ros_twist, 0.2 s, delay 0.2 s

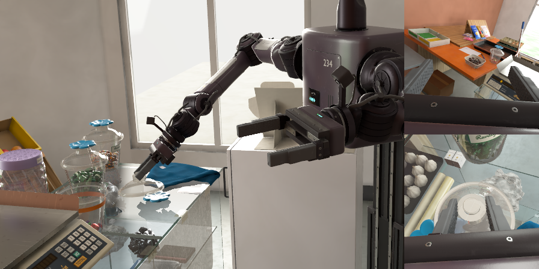R 520 -424 59, 75 -5 -66, -15 -98 -10, 39. L 514 447 376, 100 -2 -7, -2 -99 13, 110. Base. Camera 884 1260 638, -31 -91 -26, -94 34 -6

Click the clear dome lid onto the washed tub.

right_twist: {linear: {x: 0.007, y: 0.013, z: 0.026}, angular: {x: 0.00, y: 0.00, z: 0.00}}
right_gripper: {position: 0.034}
left_twist: {linear: {x: 0.000, y: 0.000, z: 0.000}, angular: {x: 0.00, y: 0.00, z: 0.00}}
left_gripper: {position: 0.110}
cmd_vel: {linear: {x: 0.000, y: 0.000}, angular: {z: 0.00}}
